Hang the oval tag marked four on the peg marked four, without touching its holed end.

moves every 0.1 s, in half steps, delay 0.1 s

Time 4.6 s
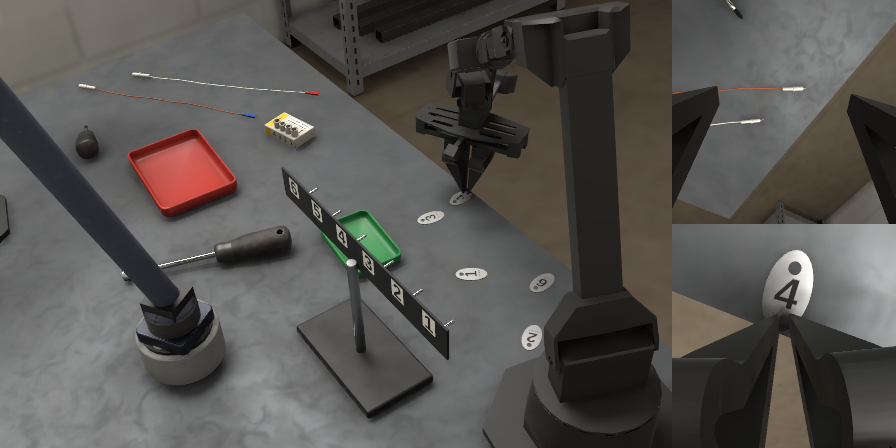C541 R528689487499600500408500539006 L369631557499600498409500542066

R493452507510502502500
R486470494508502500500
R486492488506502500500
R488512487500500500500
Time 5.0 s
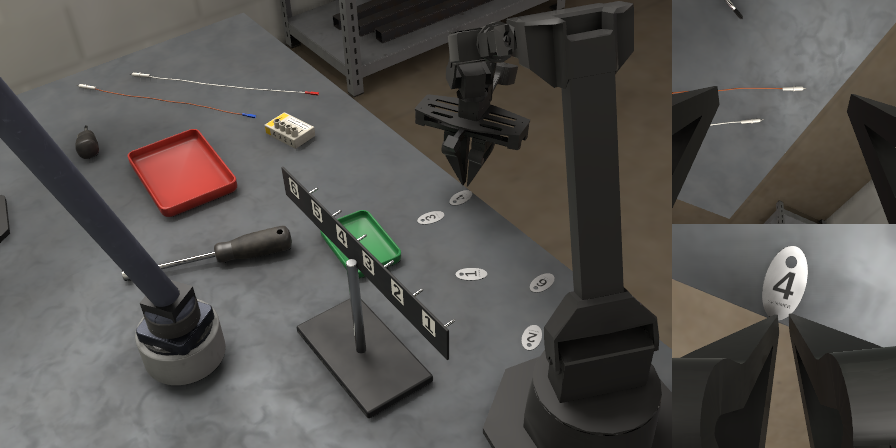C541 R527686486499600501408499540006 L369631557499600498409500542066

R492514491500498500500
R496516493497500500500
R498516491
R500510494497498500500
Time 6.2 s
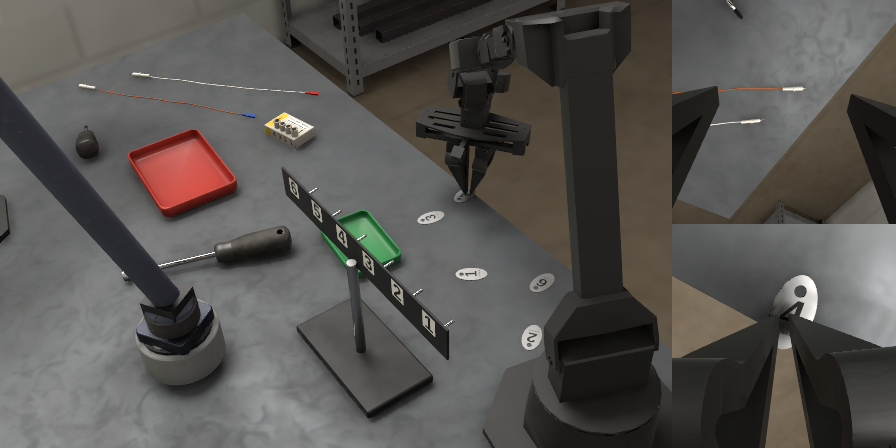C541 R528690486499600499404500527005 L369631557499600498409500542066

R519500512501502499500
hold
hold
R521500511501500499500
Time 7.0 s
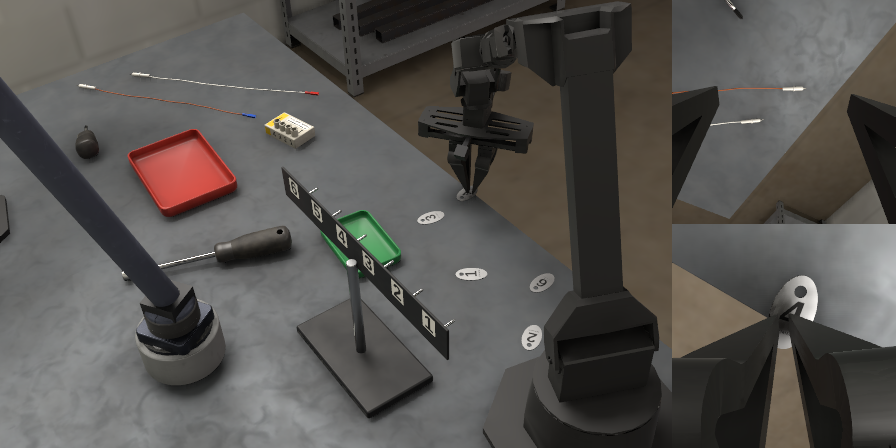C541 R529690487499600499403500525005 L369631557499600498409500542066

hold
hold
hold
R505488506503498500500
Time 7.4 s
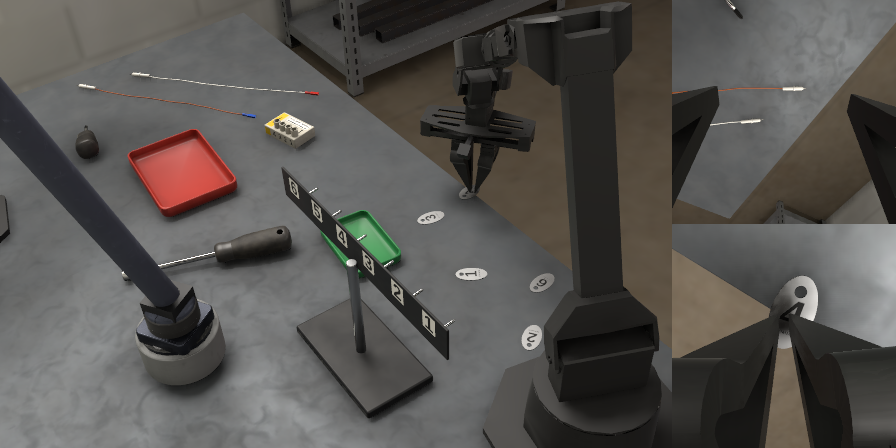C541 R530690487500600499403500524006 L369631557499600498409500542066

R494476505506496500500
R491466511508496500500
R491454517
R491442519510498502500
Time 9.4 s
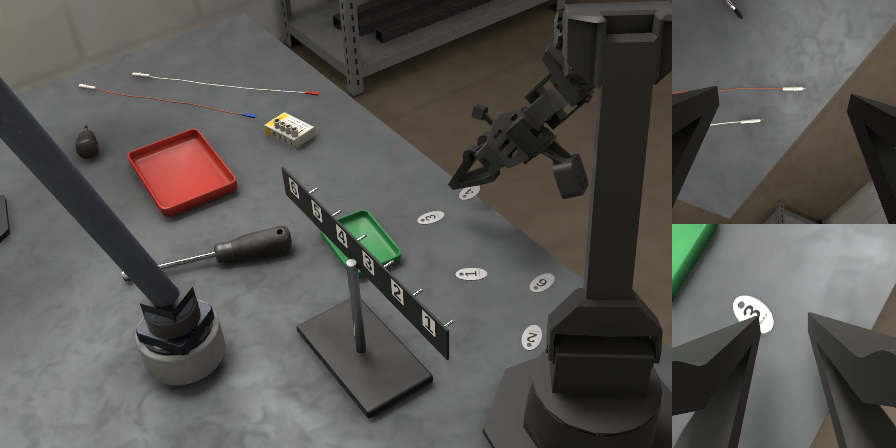C541 R523681478435575510541523588025 L369631557499600498409500542066

R523466525457602550500
R531470528455602552500
R540474529457600553500
R547486528454600556500
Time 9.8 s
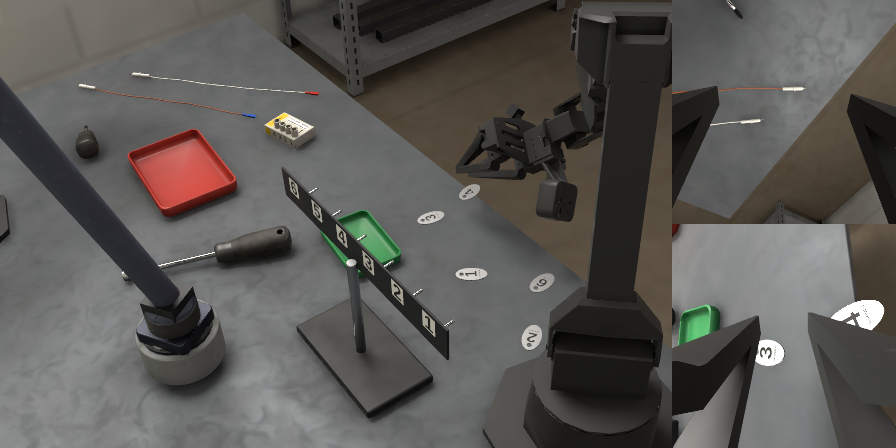C541 R526679481428562530569558544025 L369631557499600498409500542066

R551500524452596555500
R549512523460580548500
R542524522471560537500
R533524524485538522500
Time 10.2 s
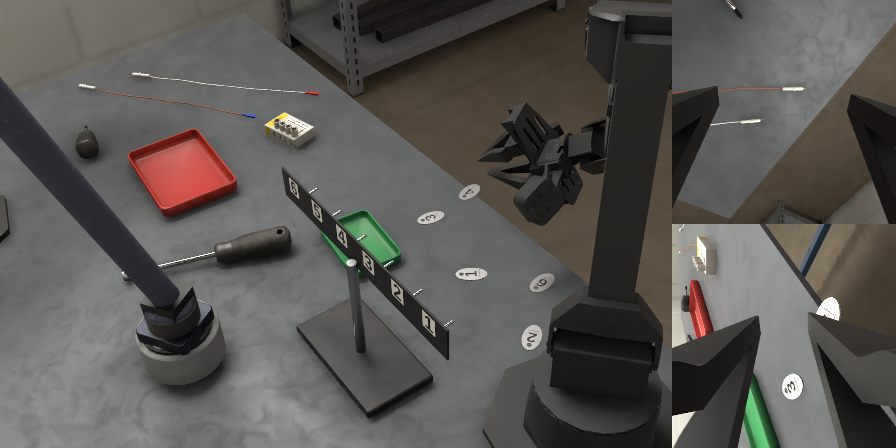C541 R533680485432553550558581493025 L369631557499600498409500542066

R526516525495524513500
R519506521
R512498516503508503500
R509492513
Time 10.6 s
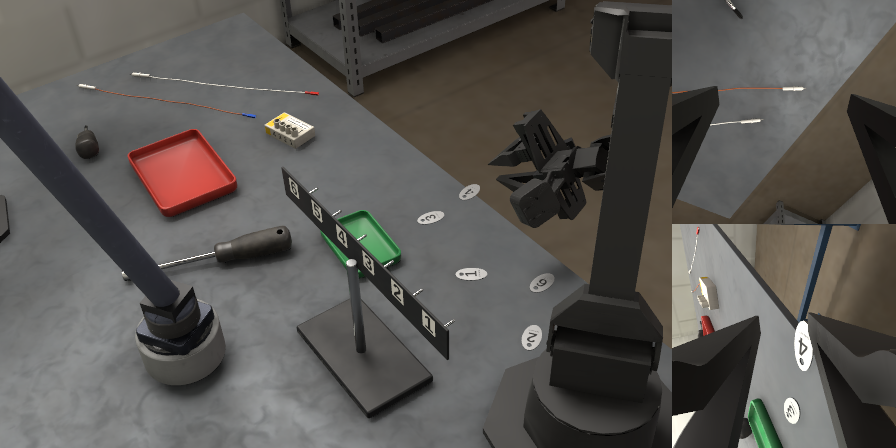C541 R536684487435551556550584481025 L370631557499600498409500542066

hold
R507490510
R497498503501500499500
R486506497499498496500
R476516492495498494500
R466522490493496493500
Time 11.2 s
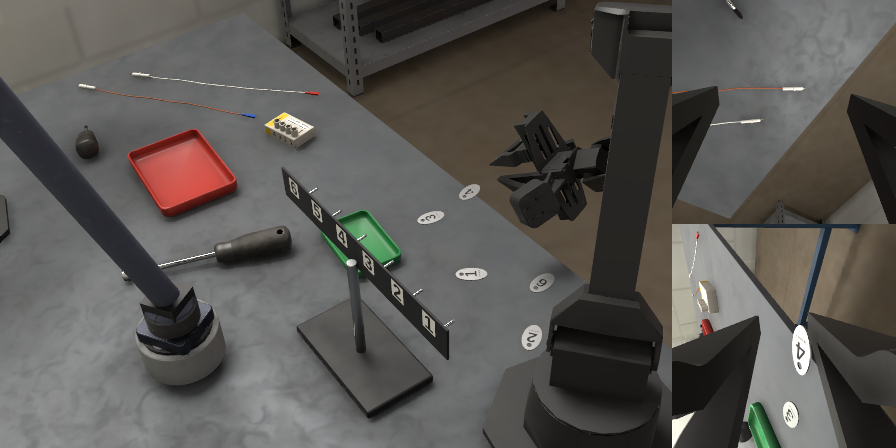C541 R536685487436552556551584480025 L370631557499600498409500542066

R464518503497498494500
R468510516502498496500
R474504521
R479500522
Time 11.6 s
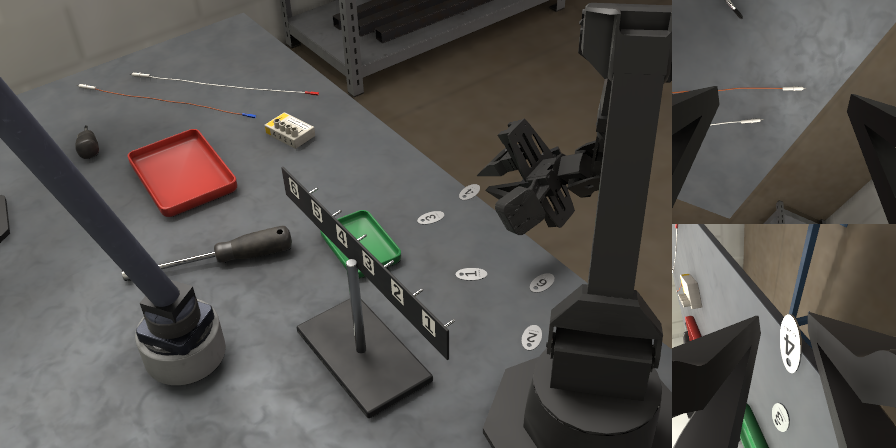C541 R531689486436556554554582479025 L370631557499600498409500542066

R485496522
R489494521
hold
hold
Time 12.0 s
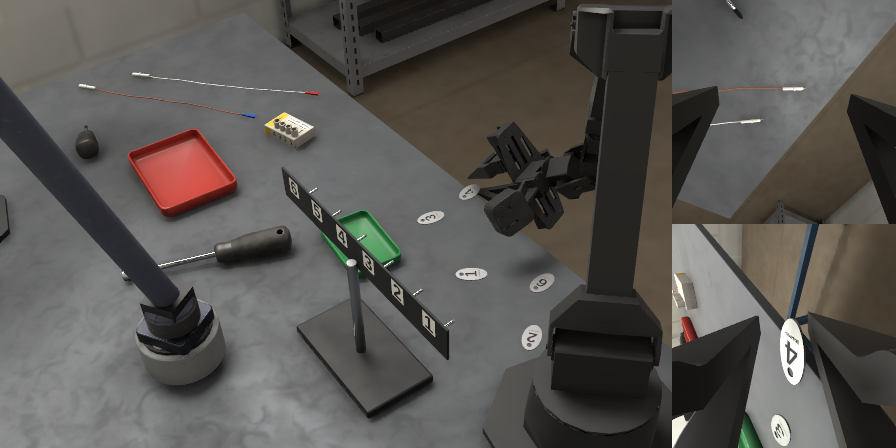C541 R529690488437556553554581479025 L370631557499600498409500542066

hold
hold
R498488513506500500476
hold
hold
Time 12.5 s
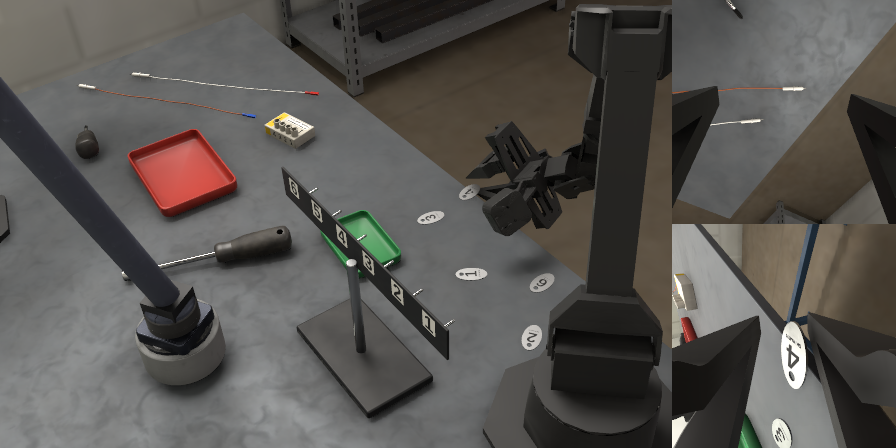C541 R528690488437556553554581479020 L370631557499600498409500542066

hold
hold
hold
hold
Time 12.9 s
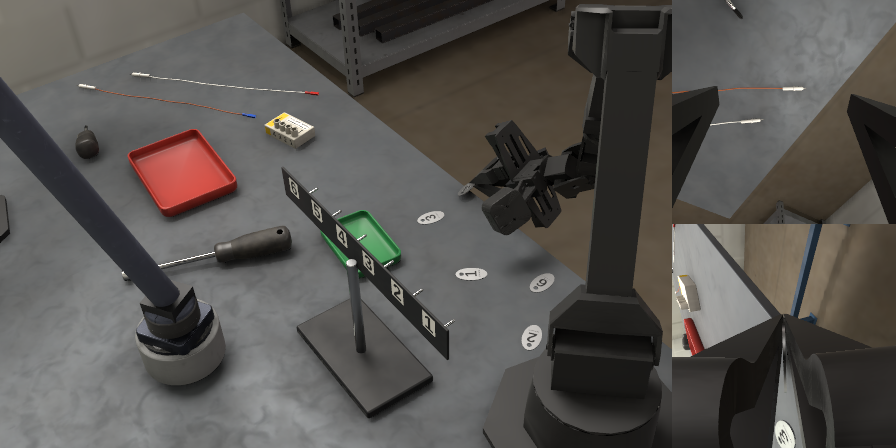C541 R528690489436555554553582479000 L370631557499600498409500542066

hold
R501472510506500497500
R502452514509500498500
R502430514
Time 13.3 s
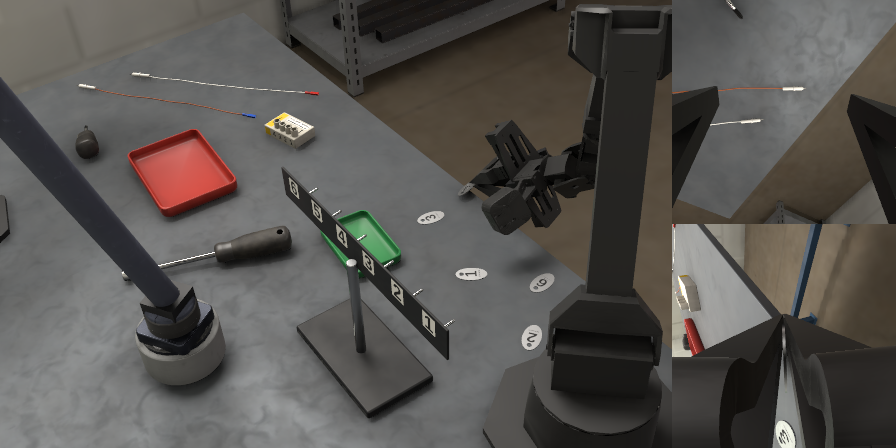C541 R528690489437555554553582479000 L370631557499600498409500542066

R497408511513496496500
R479390495528472480500
R457376477544444459500
R444376462562422443500
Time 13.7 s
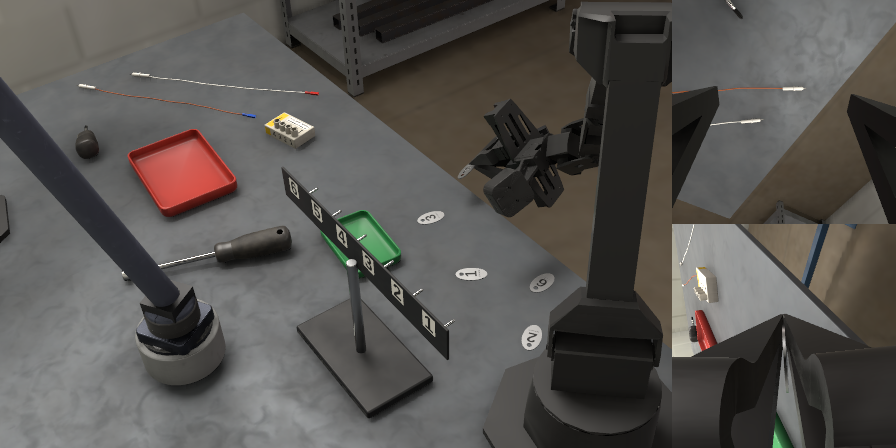C541 R527679488436556553558580487000 L370631557499600498409500542066

R438384453572410437500
R444398451578404437500
R450408448581402437500
R454418447583402440500
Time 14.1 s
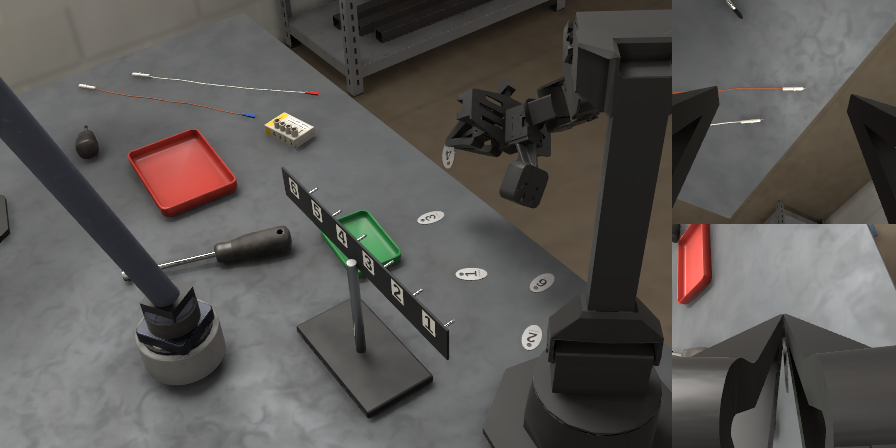C541 R518665479432561541573551545000 L370631557499600498409500542066

R457424444583400443500
R462430440583400446500
R466436439583398448500
R470440438583398451500
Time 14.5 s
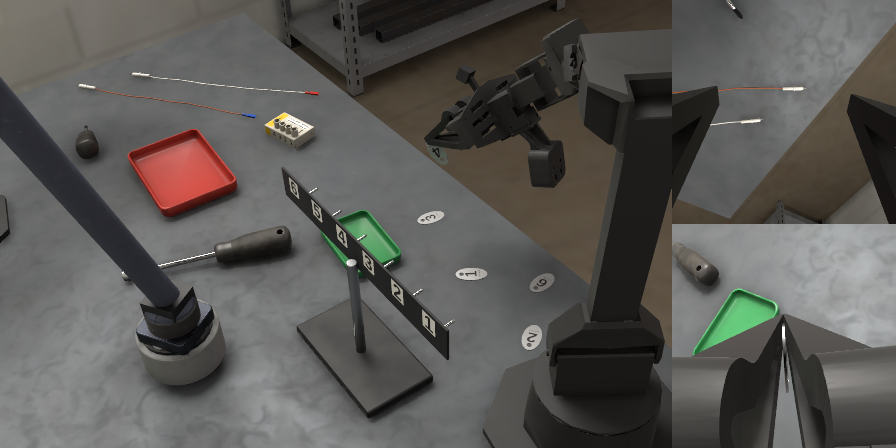C541 R512656469432566530541501591000 L370631557499600498409500542066

R474444437581396453500
R480448437580396454500
R486452437580394454500
R490456436577394457500
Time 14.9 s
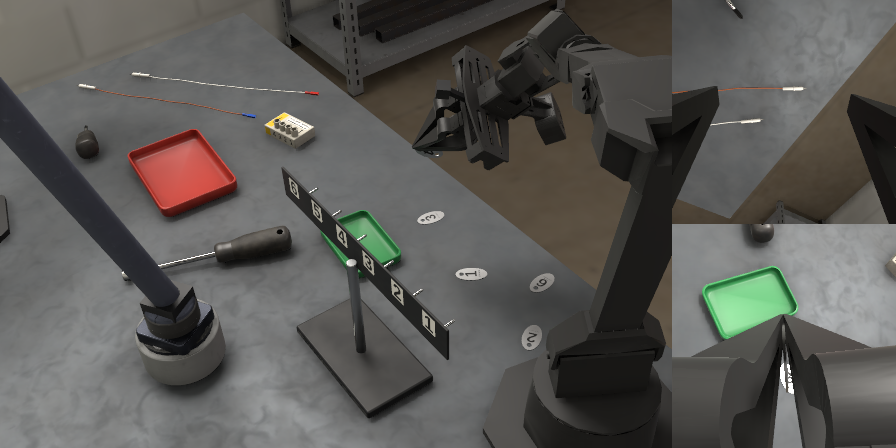C541 R509651458435573521480457588000 L370631557499600498409500542066

R492460435575392458500
R495464432573392458500
R496470433573390458500
R500474435570390458500
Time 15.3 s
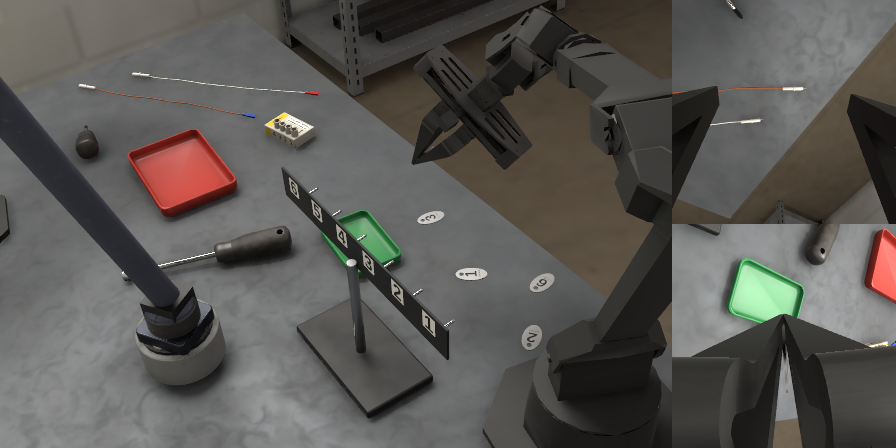C541 R508646446443581514423442527000 L370631557499600498409500542066

R502480434566390459500
R502490431563390459500
R499498431558392460500
R485514433548406464500
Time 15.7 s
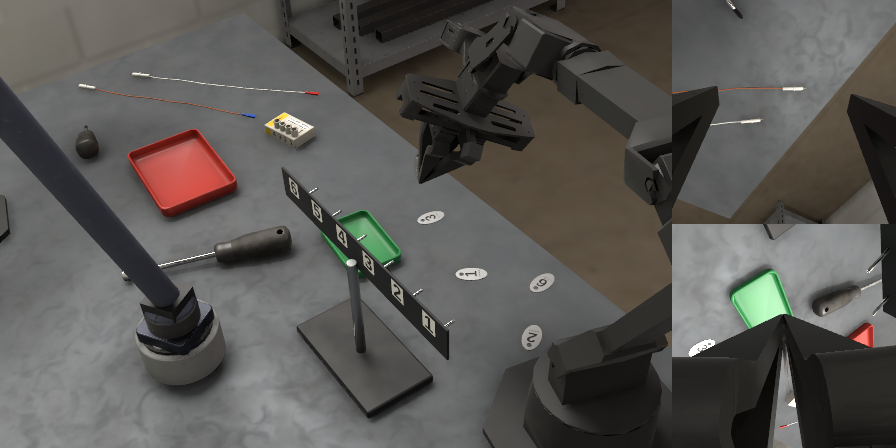C541 R509645437453588512415460465000 L370631557499600498409500542066

R473526438535424470500
R466530448525446480500
R468526459518464487500
R474518472513476493500
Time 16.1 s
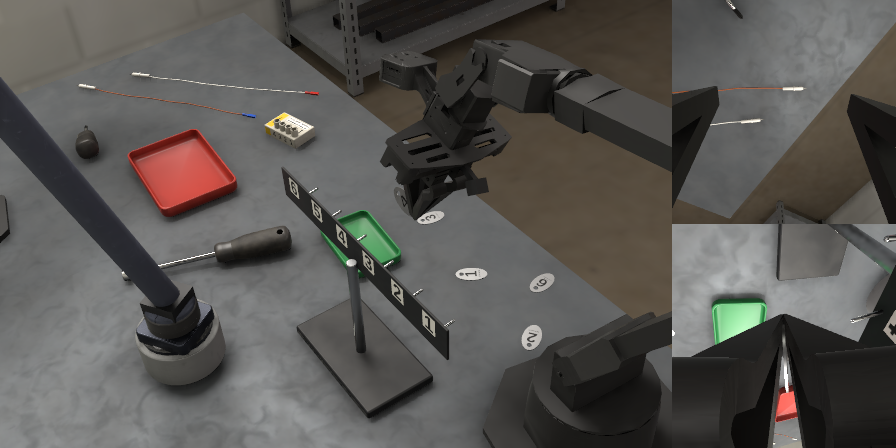C541 R504650426463592512435483426000 L370631557499600498409500542066

R482510481510486496500
R491504490507492499500
hold
R496496498
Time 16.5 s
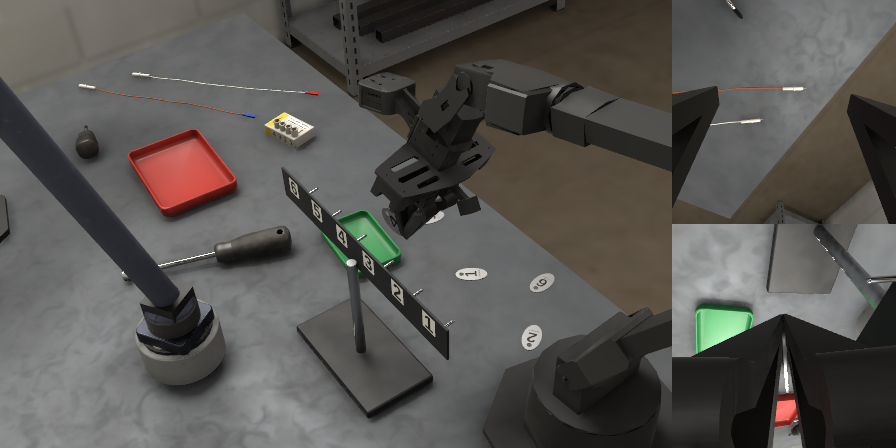C541 R502652424465593512439487422000 L370631557499600498409500542066

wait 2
R492496500501498501500
R487498498500498500500
R480500493499496499500
R475502490499496499500
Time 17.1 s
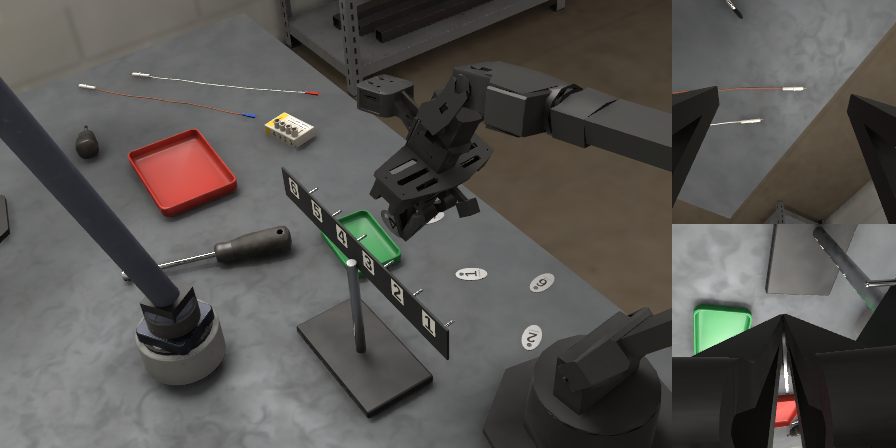C541 R502652424465593512439487421000 L370631557499600498409500542066

R472500490500494497500
R473498495
R478494496
R482492501503498503500
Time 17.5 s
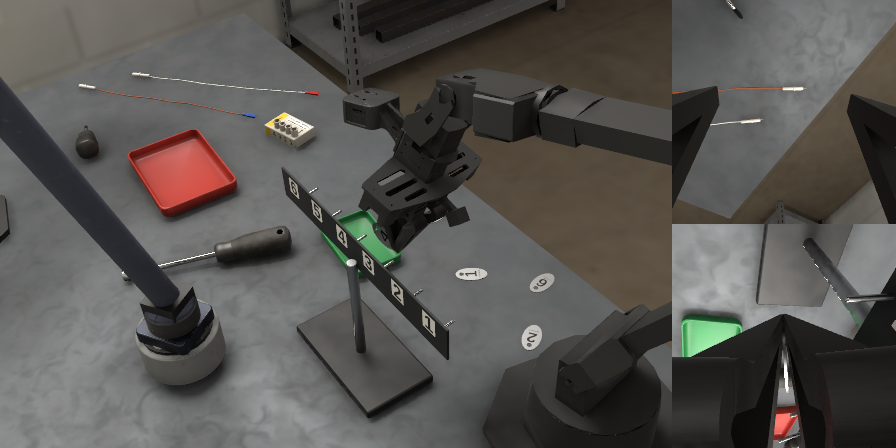C541 R499655421468594509441488420000 L370631557499600498409500542066

hold
hold
hold
R486486502
R483484502
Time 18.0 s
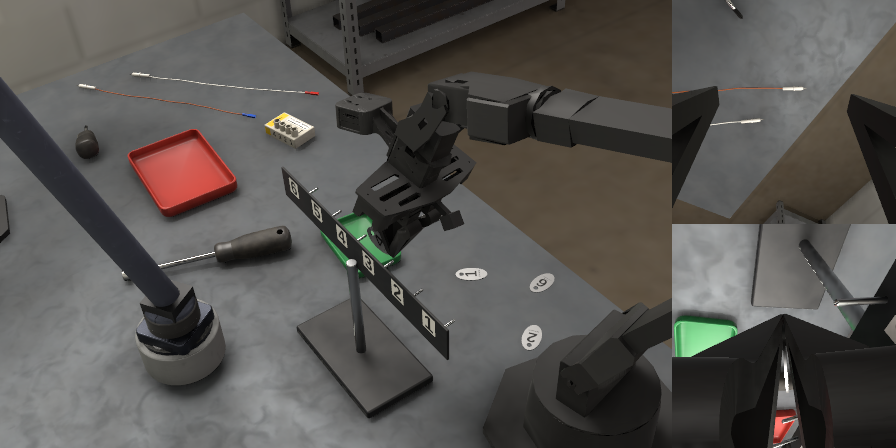C541 R498655421468594509441488420000 L370631557499600498409500542066

R480484502
R481484503
hold
hold
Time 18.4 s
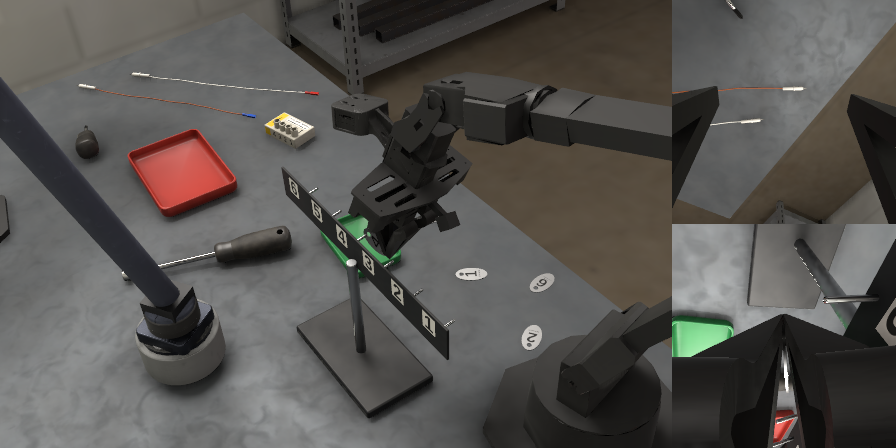C541 R497655420468594509441487420000 L370631557499600498409500542066

R488486505
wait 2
R488484505
R486484505
R483486502
R482486501
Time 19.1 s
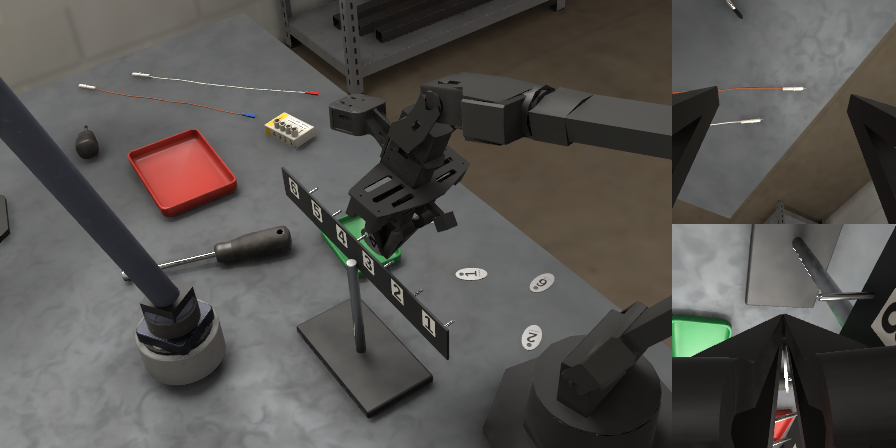C541 R496655420468594509441488420000 L370631557499600498409500542066

R480488499
R479486500
R480486499
R482486501
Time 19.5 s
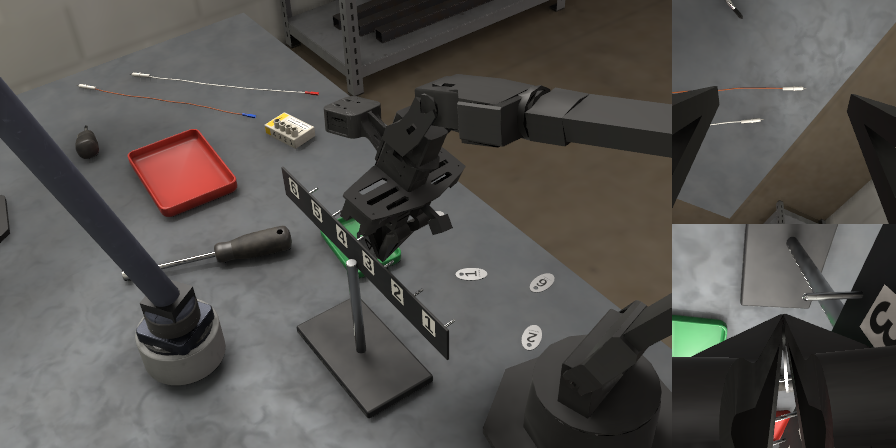C541 R495655419468594509441487420000 L370631557499600498409500542066

hold
hold
hold
hold
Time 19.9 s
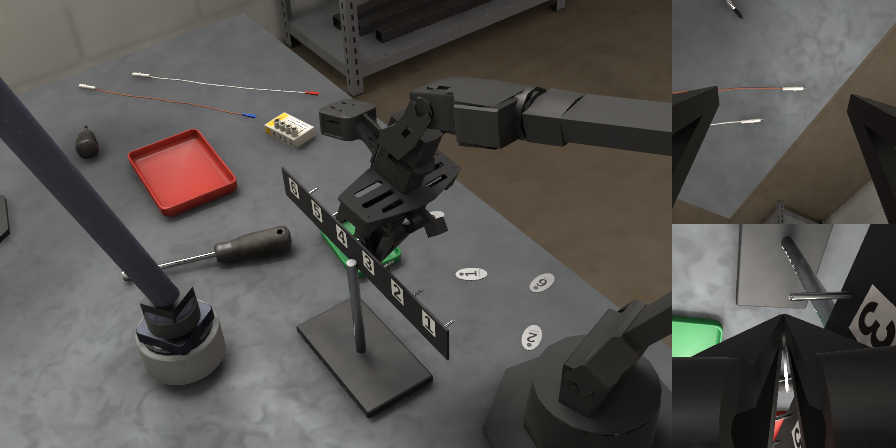C541 R494655418468594509441488420000 L370631557499600498409500542066

R488486505503500503510
R488486505503500503509
hold
hold
hold
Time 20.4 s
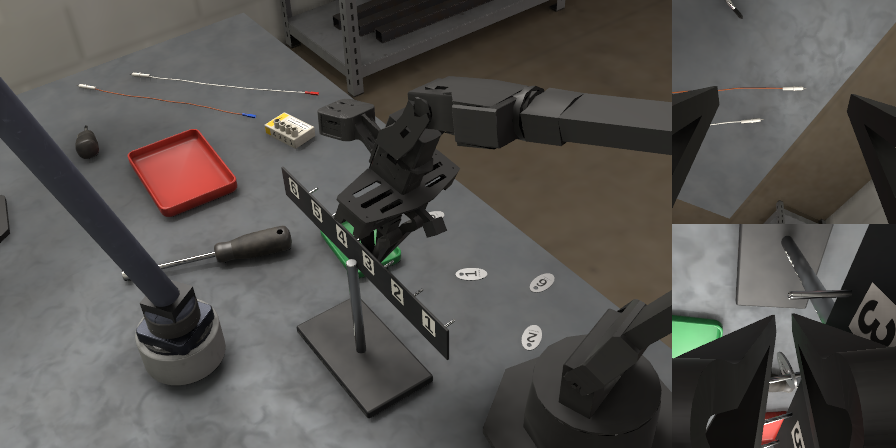C541 R494655418468595509441488420008 L370631557499600498409500542066

hold
R498472504
R508458503
R525436507
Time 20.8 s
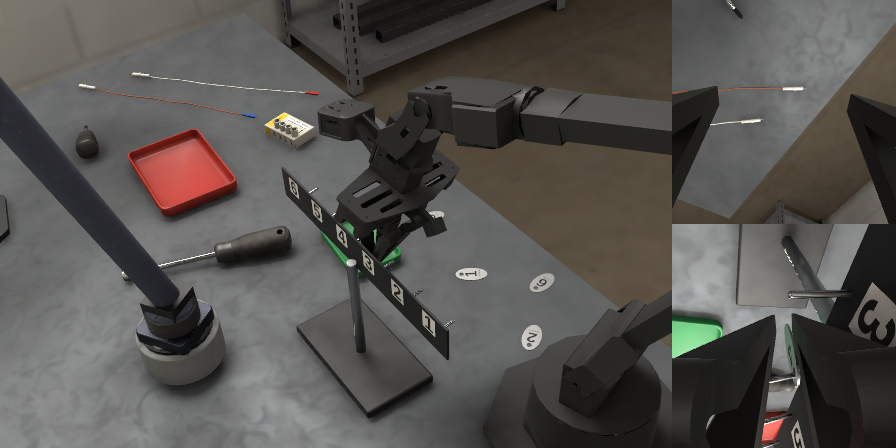C541 R494655418469595509441488420008 L370631557499600498409500542066

R543420515
R557418524
R564422528
R557436527
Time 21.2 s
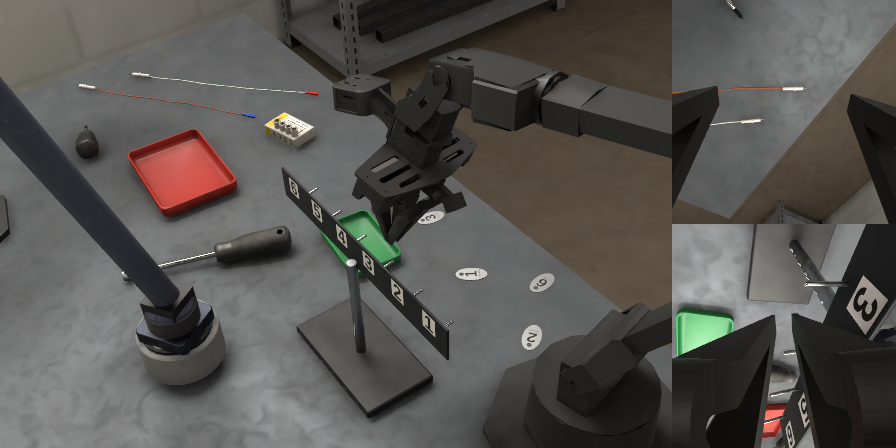C541 R501646420469595508442488419008 L370631557499600498409500542066

R542448522
R523462514
hold
hold
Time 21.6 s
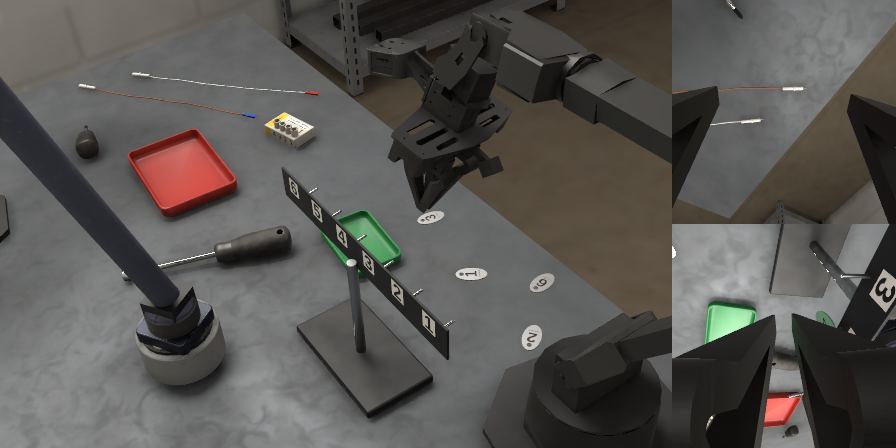C541 R508640422469595508441487420008 L370631557499600498409500542066

hold
hold
hold
hold
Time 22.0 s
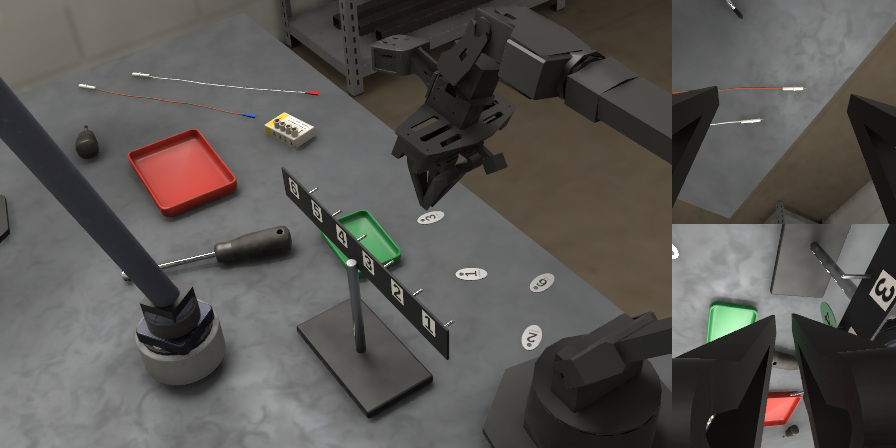C541 R509640422469595508441487420008 L370631557499600498409500542066

hold
hold
hold
hold
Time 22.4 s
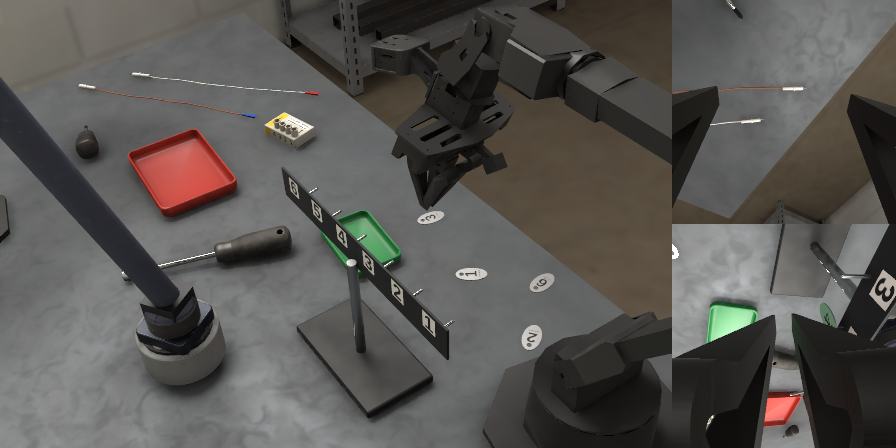C541 R509640422469595508441487420008 L370631557499600498409500542066

hold
hold
hold
hold
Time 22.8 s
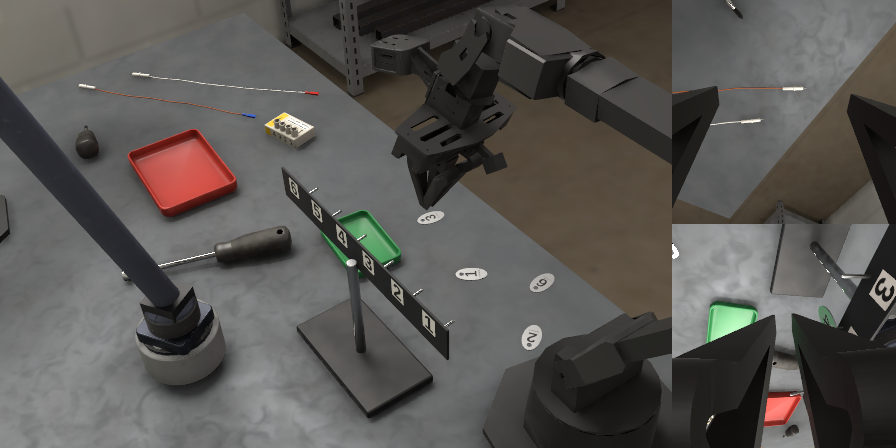C541 R509640422469595508441487420008 L370631557499600498409500542066

hold
hold
hold
hold
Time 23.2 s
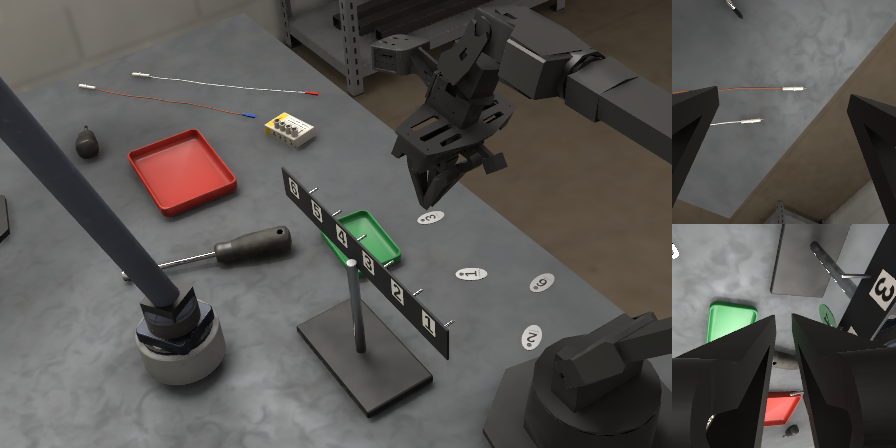C541 R509640422469595508441487420008 L370631557499600498409500542066

hold
hold
hold
R498484507
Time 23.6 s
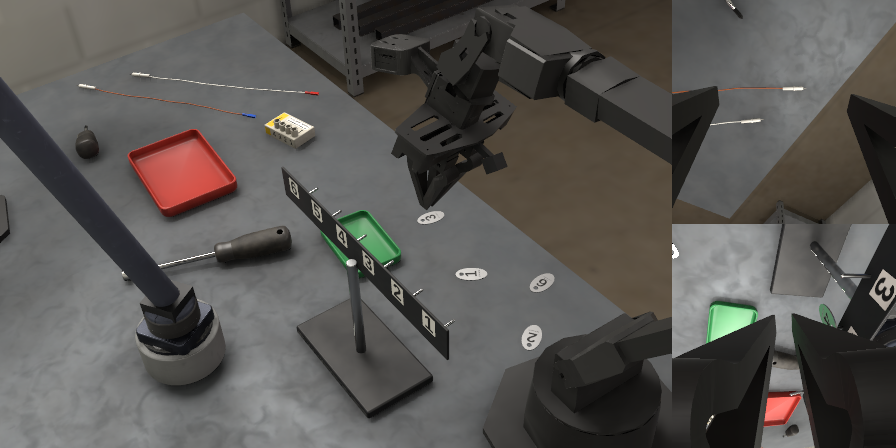C541 R509640422469595508441487420008 L370631557499600498409500542066

hold
hold
R497484506
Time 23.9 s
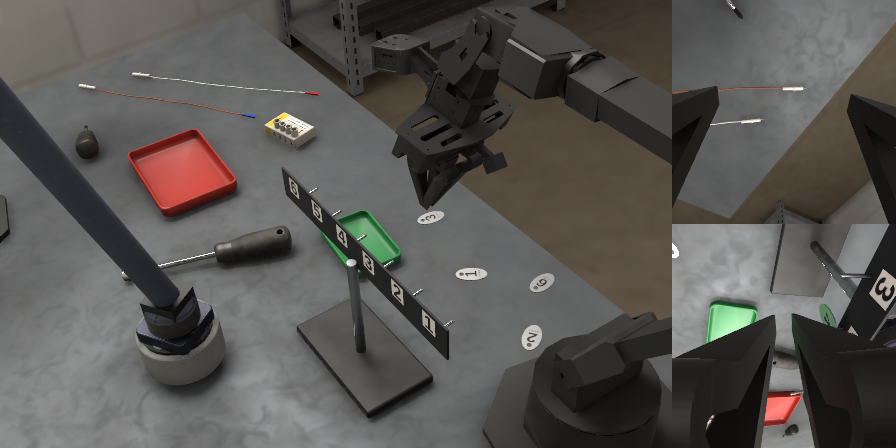C541 R509640422469595508441487420008 L370631557499600498409500542066

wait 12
R497484506504500504500
done
